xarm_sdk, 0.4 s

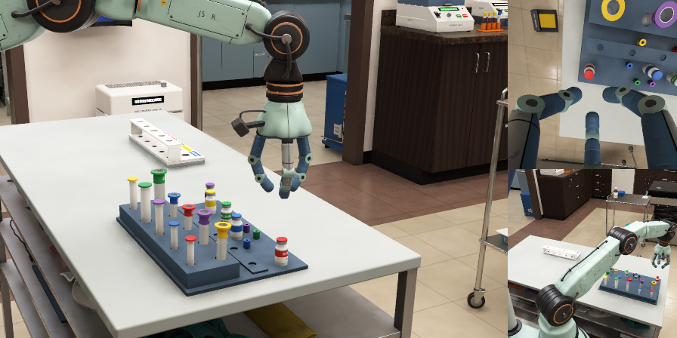R 594 -331 151, 0 0 -100, 35 94 0, 29, tips 0 -23 147, 20 11 147, -20 11 147. Base. Camera 19 -1291 540, 45 84 -31, 88 -47 2
arm.set_servo_cartesian([593.8, -331.4, 150.7, -179.9, 0.4, 159.3])
arm.set_gripper_position(176)
arm.move_thumb(0.0, -22.8, 146.9)
arm.move_index(19.5, 11.3, 146.6)
arm.move_middle(-19.6, 11.3, 146.6)
base.move(0.0, 0.0, 0.0)

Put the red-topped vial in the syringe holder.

arm.set_servo_cartesian([591.3, -336.7, 102.9, -179.9, 0.3, 158.8])
arm.set_gripper_position(177)
arm.move_index(19.7, 12.0, 147.1)
arm.move_middle(-19.7, 11.9, 147.1)
base.move(0.3, 0.0, 0.0)
